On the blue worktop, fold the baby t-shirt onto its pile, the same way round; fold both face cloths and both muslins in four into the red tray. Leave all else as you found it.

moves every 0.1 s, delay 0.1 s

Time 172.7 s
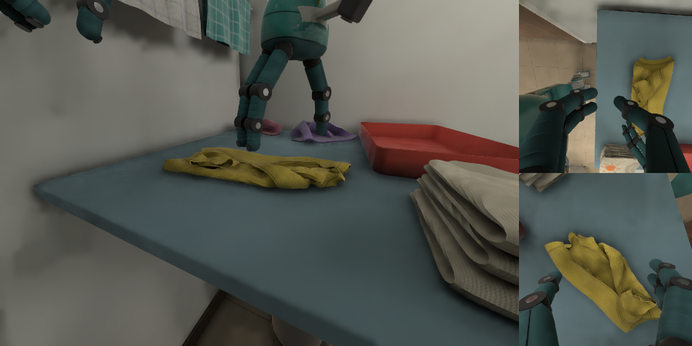C523 R510507310500600500416500446126t500427646i512570647m488570647e576458275 L455481297500600500543500590023t500521646i512481647m488481647e511424248 E517523

R493500505500512500500
R494500506501512500500
R494500506501512500500
R494500506500511501500e493496501
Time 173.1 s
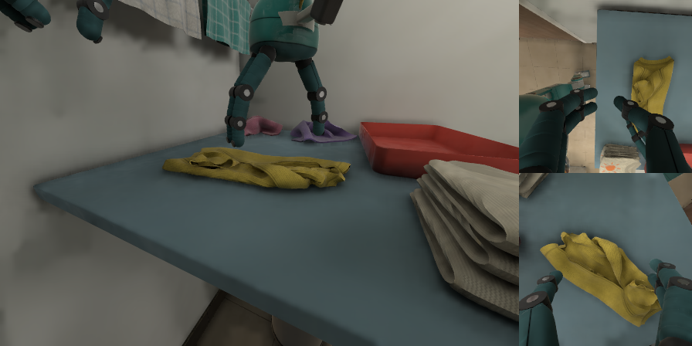C523 R507507312500600500408500461124t500428646i512570647m488570647e572457276 L455481297500600500543500590023t500521646i512481647m488481647e511424248 E517523

R493500506500511501500
R493500506500512500500
R494501506500512500500
R494501506500511501500
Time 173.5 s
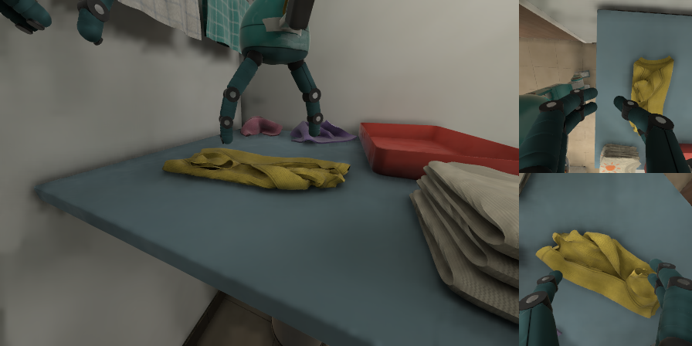C523 R504507315500600500402500478124t500428646i512570647m488570647e569457277 L455481297500600500543500590023t500521646i512481647m488481647e511424248 E517523

R493502506501511501500
R493502507501512501500
R493502507500512501500
R494503507500512501500
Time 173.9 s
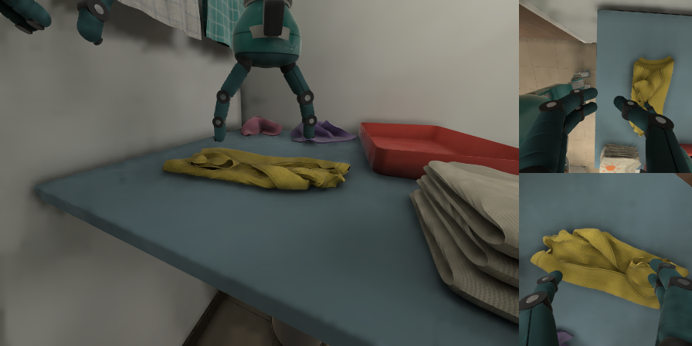C523 R501508318499600500400499496124t500428646i512570647m488570647e565457277 L455481297500600500543500590023t500521646i512481647m488481647e511424248 E517523

R494504507500512500500
R493504507500511500500
R493504506500511501500
R493504507501512501500
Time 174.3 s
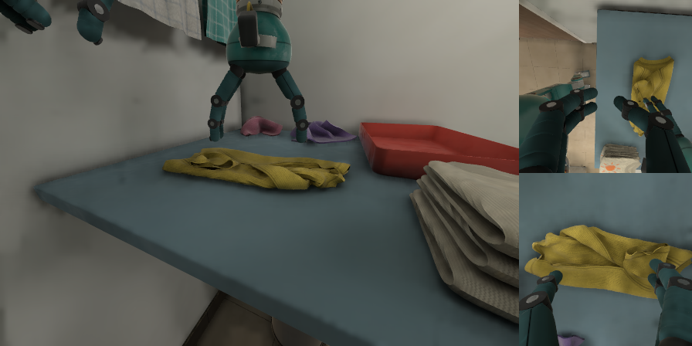C523 R498510321498600500401498516124t500428646i512570647m488570647e560458278 L455481297500600500543500590023t500521646i512481647m488481647e511424248 E517523

R493505507501512501500
R494504507500511501500
R495504506500509500500
R496503504500506500500
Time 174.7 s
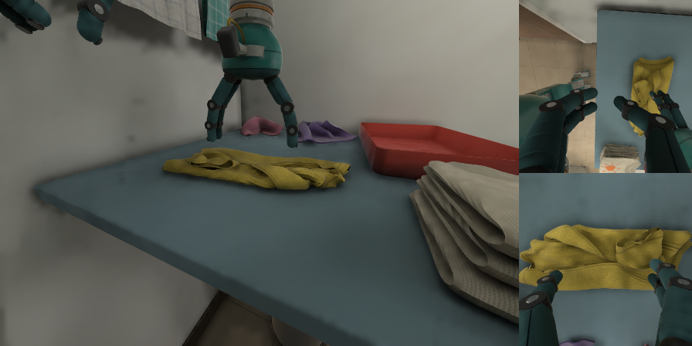C523 R495512324497600501405497532124t500428646i512570647m488570647e557459279 L455481297500600500543500590023t500521646i512481647m488481647e511424248 E517523

R498501502500503500500
hold
hold
R500503500
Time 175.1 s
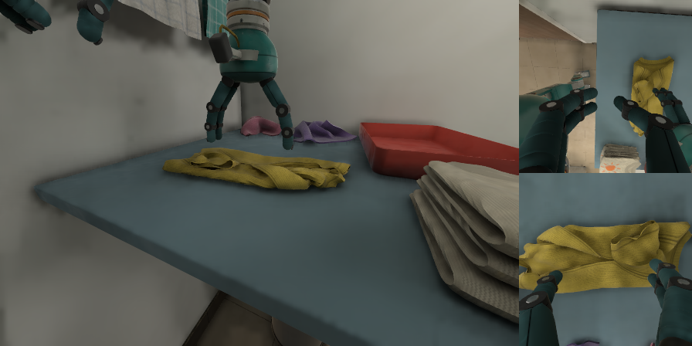C523 R495512325497600501407497536124t500428646i512570647m488570647e556460279 L455481297500600500543500590023t500521646i512481647m488481647e511424248 E517523

R500506500
R500510500
R500512500
R500513499e502504500
